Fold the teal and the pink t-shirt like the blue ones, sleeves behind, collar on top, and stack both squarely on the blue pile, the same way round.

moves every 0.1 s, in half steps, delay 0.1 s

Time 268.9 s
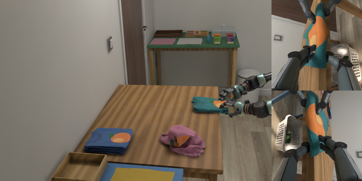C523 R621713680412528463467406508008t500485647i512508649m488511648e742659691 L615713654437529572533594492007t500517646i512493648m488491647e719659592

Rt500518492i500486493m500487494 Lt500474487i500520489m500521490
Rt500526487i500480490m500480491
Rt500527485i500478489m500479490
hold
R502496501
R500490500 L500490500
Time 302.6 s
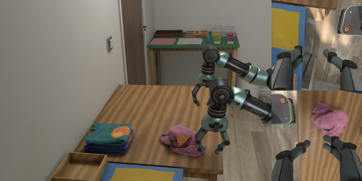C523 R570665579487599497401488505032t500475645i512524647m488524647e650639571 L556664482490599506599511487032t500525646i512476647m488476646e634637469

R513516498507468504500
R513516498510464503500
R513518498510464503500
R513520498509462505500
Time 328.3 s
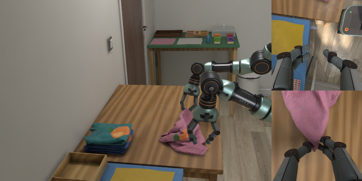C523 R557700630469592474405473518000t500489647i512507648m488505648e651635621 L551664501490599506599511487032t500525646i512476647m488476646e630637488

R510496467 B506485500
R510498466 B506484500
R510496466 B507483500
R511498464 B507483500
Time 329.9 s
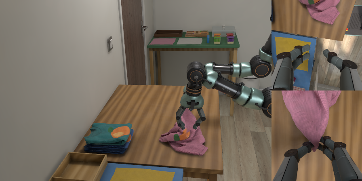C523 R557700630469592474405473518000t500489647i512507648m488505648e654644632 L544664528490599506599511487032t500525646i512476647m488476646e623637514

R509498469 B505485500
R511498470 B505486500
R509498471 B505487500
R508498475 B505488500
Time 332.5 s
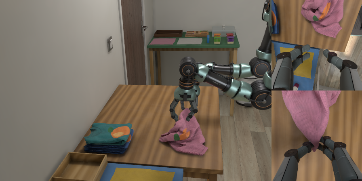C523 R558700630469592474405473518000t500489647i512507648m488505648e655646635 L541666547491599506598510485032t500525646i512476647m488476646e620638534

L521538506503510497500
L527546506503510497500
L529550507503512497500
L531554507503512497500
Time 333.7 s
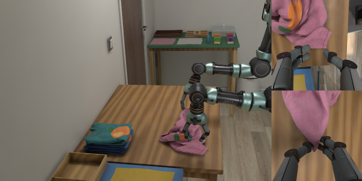C523 R558700630469592474405473518000t500489647i512507648m488505648e655646635 L557698552500599513592505461032t500525646i512476647m488476646e636644533

L515524505501506498500
L510512503501504498500
hold
hold
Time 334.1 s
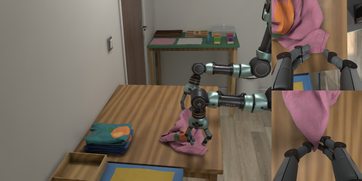C523 R558700630469592474405473518000t500489647i512507648m488505648e655646635 L559701553502599513591504458032t500525646i512476647m488476646e637645533

hold
L501504498
L501510498
L501518498
L500522500
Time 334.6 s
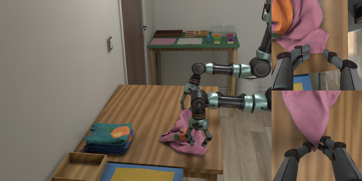C523 R558700630469592474405473518000t500489647i512507648m488505648e655646635 L559703553502599513591504458032t500525646i512476647m488476646e636645532

L500528500
L500530500
L501528498
L499524498
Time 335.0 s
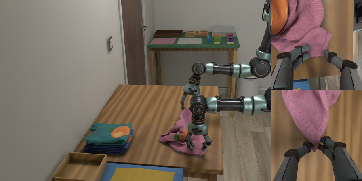C523 R558700630469592474405473518000t500489647i512507648m488505648e655646635 L558710553502599513591504458032t500525646i512476647m488476646e636644532

L501520498
L500514500
hold
hold
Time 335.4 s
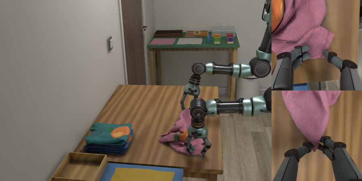C523 R558700630469592474405473518000t500489647i512507648m488505648e655646635 L558713553502599513591504458031t500525645i512476647m488476646e635644532

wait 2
L500502500t500495500i500505500m500504500
L498502501
L495502503t500495500i500505500m500504500
L497502503t500495500i500505500m500504500
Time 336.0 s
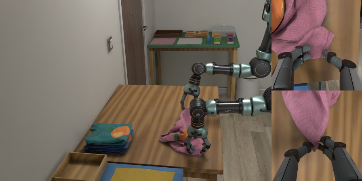C523 R558700630469592474405473518000t500489647i512507648m488505648e655646635 L557713553502599513591504458024t500521645i512480647m488480646e634644532

L498502501t500495500i500505500m500504501
L498502501t500495500i500505500m500503501
L498502501t500496500i500505500m500504501
L498502501t500495500i500505500m500504500
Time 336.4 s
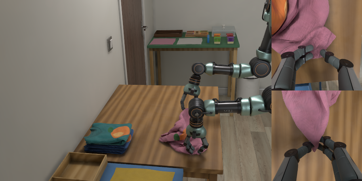C523 R558700630469592474405473518000t500489647i512507648m488505648e655646635 L556713553502599513591504458014t500516645i512485647m488485646e633644532

L498502501i500505500m500504500
L498502501t500495500i500505500m500504500
L498502501t500495500i500505500m500504501
L498502501t500495500i500505500
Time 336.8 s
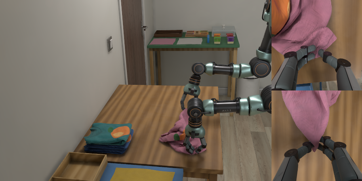C523 R558700631469592474405473518000t500489647i512507648m488505648e655646635 L555713554502599513591504458004t500511645i512490647m488490646e631643532

L497502503t500495500i500505500m500504501
Lt500494500i500505500m500504501
L499504502t500499499i500506499m500505500
Lm500506500
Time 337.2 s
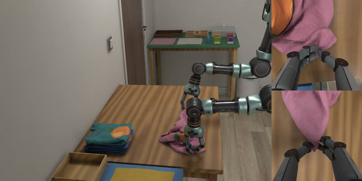C523 R558700630469592474405473518000t500489647i512507648m488505648e655646635 L554712554502599513591504458000t500509647i512494647m488493647e630643533

Lt500496498i500503499m500504499
Lt500486495i500507497m500507497
Lt500478489i500513493m500512493
Lt500472485i500518490m500517490
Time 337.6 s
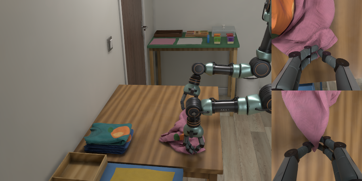C523 R558700630469592474405473518000t500489647i512507648m488505648e655646635 L554712555502599513591504458000t500509646i512496647m488495647e630643533

hold
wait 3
R495498503 L504498499
R488498507 L505492497
R479498513 L505484497
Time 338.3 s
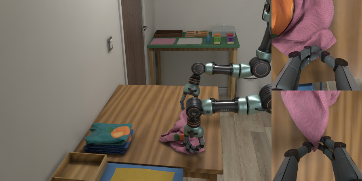C523 R557700631469592474405473518000t500489647i512507648m488505648e654646636 L554712554502599513591504458000t500508646i512497647m488495646e631643533

R476498516 L505478497
R474498517 L507478498
R471496519 L509480497
R469498520501500502500 L512486495500498500500
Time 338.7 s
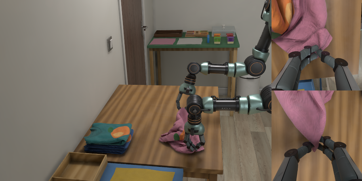C523 R551700634469592474405473518000t500489647i512507648m488505648e648644639 L555708554502599513591504458000t500508646i512497647m488495646e632643533

R468500522501500504500 L512490495501498498500
R468500522501498504500 L512494495501496498500
R471498520503498505500 L512494495501496498500
R471500520503500505500 L514496494499496498500
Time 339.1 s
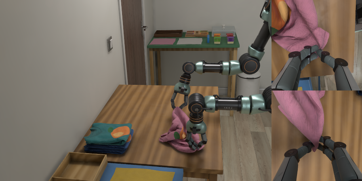C523 R543700639467591475406470517000t500489647i512507648m488505648e642642643 L557707553503599514592503460000t500508646i512497647m488495646e634644532

R470502522503500505500 L516496494
R470502522501498504500 L518496495499498498500
R472504523501498504500 L519496493501496498500
R473504521501500504500 L519498493501496498500
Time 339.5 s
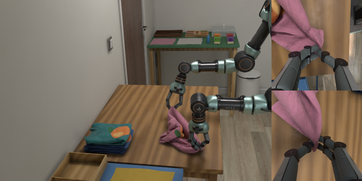C523 R537701643464590475407468516000t500489647i512507648m488505648e636639646 L560706552504599513593501462000t500508646i512496647m488495646e637645532

R475502520503500505500 L517498493499496498500
R483502516 L514498494499498498500
R488500513501498502500 L512498495
R494500507
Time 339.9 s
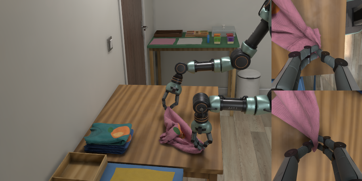C523 R533702647463590476407465515000t500489647i512507648m488505648e632637648 L563706551505599513593500464000t500508646i512496647m488495646e639645531

R497496503 L505500497
hold
hold
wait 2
R502504499
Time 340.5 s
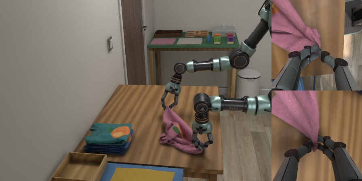C523 R532702647463589476407465514000t500489647i512507648m488505648e632637648 L563706551505599513593500464000t500508646i512496647m488495646e639645531

R502510499
R503516497
R506518495
R506522493
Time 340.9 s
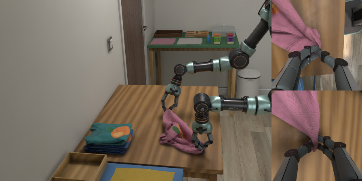C523 R532706646462589476407465514000t500489647i512507648m488505648e631636647 L563706551505599513593500464000t500508646i512496647m488495646e639645531

R506522493
R504518495
R503512497
R502506499
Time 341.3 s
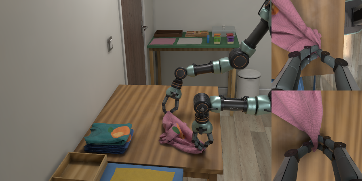C523 R533710645463589476407465515000t500489647i512507648m488505648e631636647 L563706551505599513593500464000t500508646i512496647m488495646e639645531

hold
R502498501
hold
Ri500481490
Rt500518490i500489493m500488493
Rt500500496i500505497m500506497
Rt500488499i500516499m500516499
Rt500485500i500518500m500519500
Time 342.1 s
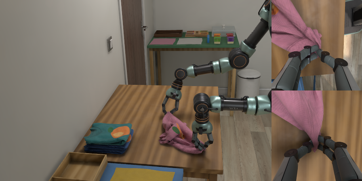C523 R533710645463589476407465514003t500488645i512509646m488507646e631636647 L563706551505599513593500464000t500508646i512496647m488495646e639645531

Rt500485501i500516501m500518501
Rt500493500i500507500m500508500
Rt500499500i500501500
hold
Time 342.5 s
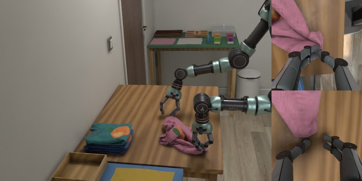C523 R533710646462589476407465514035t500473645i512525646m488525647e631636647 L563706551505599513593500464000t500508646i512496647m488495646e639645531

hold
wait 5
R503496503
R504492507
R503488511
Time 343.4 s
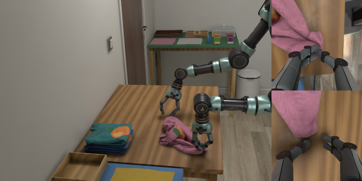C523 R533710646463590476407465514033t500475646i512524646m488525646e631636647 L563706551505599513593500464000t500508646i512496647m488495646e639645531

R503486511
hold
R504496501
hold
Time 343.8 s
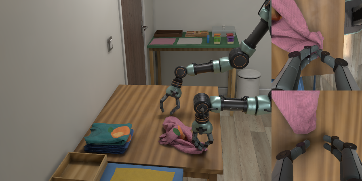C523 R533708648463589476407465514033t500475646i512524646m488525646e631636648 L563706551505599513593500464000t500508646i512496647m488495646e639645531

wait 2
R504486501
R508476500
R512464502
R515460498499502502500
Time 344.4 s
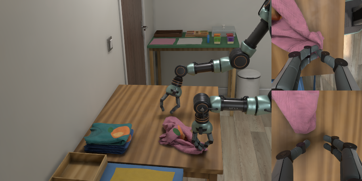C523 R534706648463590476407465514033t500475646i512524646m488525646e634638648 L563706551505599513593500464000t500508646i512496647m488495646e639645531

R526464491496508501500
R534480479492514500500
R536490465487516500500
R531496453487516500500
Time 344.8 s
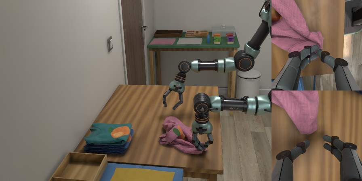C523 R538700646461589475408465520033t500475646i512524646m488525646e640641648 L563706551505599513593500464000t500508646i512496647m488495646e639645531

R526498447489516501500
R523498444491514502500
R521498444492512500500
R519498443492510500500
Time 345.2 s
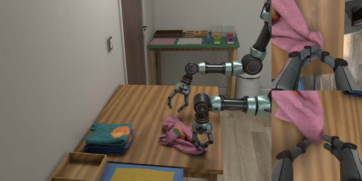C523 R544700635457586473412467534033t500475646i512524646m488525646e649645639 L563706551505599513593500464000t500508646i512496647m488495646e639645531

R518498447494510500500
R516498453496508501500
R513498462496506501500
R509498471
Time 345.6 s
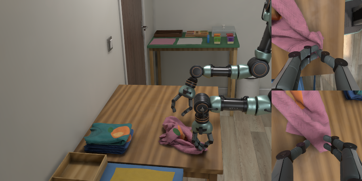C523 R548699624456585472414469541033t500475646i512524646m488525646e653645631 L563706551505599513593500464000t500508646i512496647m488495646e639645531

R507498485498502499500
hold
hold
hold
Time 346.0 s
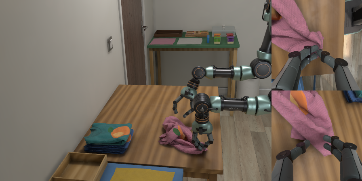C523 R549699621455585472415470543033t500475646i512524646m488525646e654645629 L563706551505599513593500464000t500508646i512496647m488495646e639645531

hold
hold
R500500500
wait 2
R502498501
hold
R502498499
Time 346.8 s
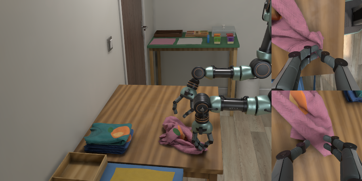C523 R548700622455585472415470543033t500475646i512524646m488525646e654645629 L563706551505599513593500464000t500508646i512496647m488495646e639645531

R508500494499498502500
R516502490497496503500
R521506485494494505500
R525510480492492506500
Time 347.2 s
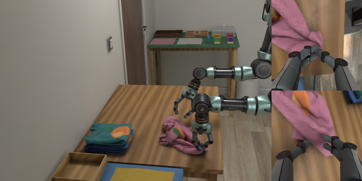C523 R551701620455584469414469541033t500475646i512524646m488525646e656646629 L563706551505599513593500464000t500508646i512496647m488495646e639645531

R526514476491490508500
R526520475489488509500
R518526474489488509500
R509530476489488507500
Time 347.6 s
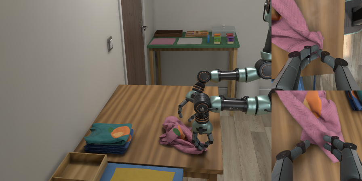C523 R555705615453578459413467537033t500475646i512524646m488525646e661647629 L563706551505599513593500464000t500508646i512496647m488495646e639645531

R498532479492492506500
R489528486
R488522490
R491514495
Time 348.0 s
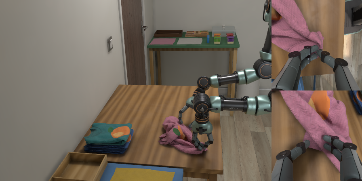C523 R554711611453576455413466535032t500475646i512524646m488525646e658646630 L563706551505599513593500464000t500508646i512496647m488495646e639645531

R495506496
hold
R502504501
R502504501t500497500
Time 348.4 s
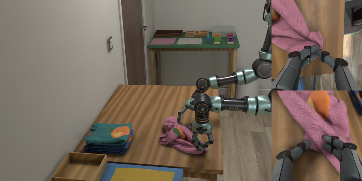C523 R553711611452575455413466535031t500477645i512524646m488525646e657646630 L564706551505599513593500464000t500508646i512496647m488495646e639645531

Ri500510500m500511500
Rt500497501i500517502m500517502
Ri500517502m500517502
Ri500517500m500517500
Ri500517499m500517499
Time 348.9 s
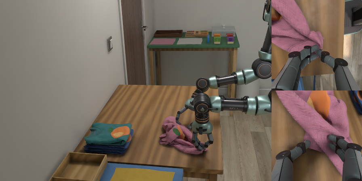C523 R553711611452575455413466535048t500476645i512541648m488542648e657646630 L564706551505599513593500464000t500508646i512496647m488495646e639645531

Ri500517499m500517499
Ri500517498m500517498
Ri500516497m500516497
Ri500513497m500513497
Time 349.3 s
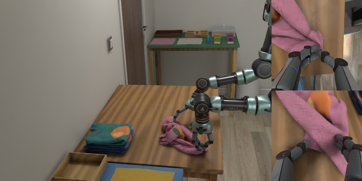C523 R553711611452575455413466535068t500476645i512561646m488562646e657646630 L563706551505599513593500464000t500508646i512496647m488495646e639645531

Ri500510498m500510498
Ri500507499m500508499
Ri500506499m500506499
Ri500506499m500506499
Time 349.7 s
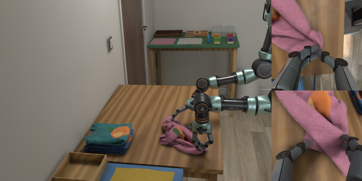C523 R553711611452575455413466535080t500476645i512572644m488574644e657646630 L564706551505599513593500464000t500508646i512496647m488495646e639645531

Ri500506499m500506498
R504504501i500505499m500506498
R506504502502500499500i500505499m500506498
R509504505505500497500i500505498m500505498
R512504508505500497500i500505498m500505498
R517502512506500495500i500505498m500505498
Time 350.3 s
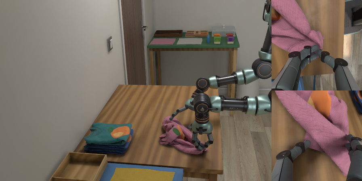C523 R553711611453577456412466535088t500477645i512581642m488582642e658646630 L563706551505599513593500464000t500508646i512496647m488495646e639645531

R521502515506500495500i500504499
R521502515506500493500i500504498m500504498
R521504515506500493500i500504498m500503499
R522504517508502494500
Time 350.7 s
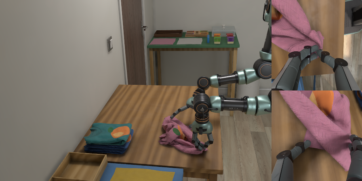C523 R556711614456580458411468534093t500477645i512586640m488587640e659647630 L563706551505599513593500464000t500508646i512496647m488495646e639645531

R523502520509502492500
R523502520509502492500
R521502521509502492500i500501500
R521504521508500494500
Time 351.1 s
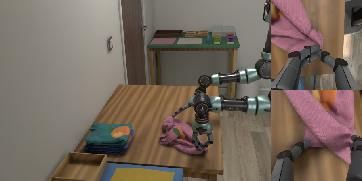C523 R560712617459583463411471534095t500477645i512589639m488589639e662647630 L563706551505599513593500464000t500508646i512496647m488495646e639645531

R518504522508500494500
R519504520508502494500
R517504520506502493500
R516504517506502493500
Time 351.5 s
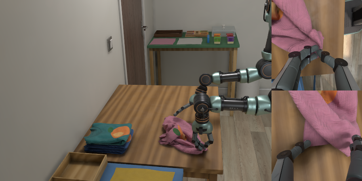C523 R563712621462587468410472533096t500477645i512590639m488589639e663647631 L563706551505599513593500464000t500508646i512496647m488495646e639645531

R514502517506502493500
R512502514506500495500
R511504512505500497500
hold
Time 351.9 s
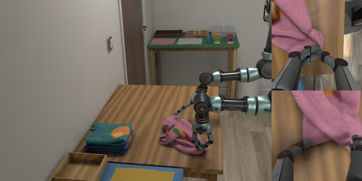C523 R565712624464589471409474533096t500477645i512590639m488589639e664647632 L563706551505599513593500464000t500508646i512496647m488495646e639645531

hold
hold
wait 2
R507502504504498499500
R511502505508494502500
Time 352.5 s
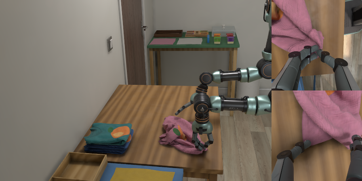C523 R565712625465589472409474532096t500477645i512590639m488589639e664647632 L563706551505599513593500464000t500508646i512496647m488495646e639645531

R515502507511492503500
R515500507513490504500
R517500507513488504500
R517502507515488505500
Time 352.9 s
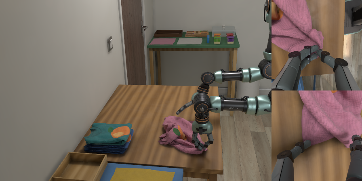C523 R567711626464590477408469524096t500477645i512590639m488589639e666647630 L563706551505599513593500464000t500508646i512496647m488495646e639645531

R517502507515488505500
R515500507514490502500
R511502505508494500500
hold
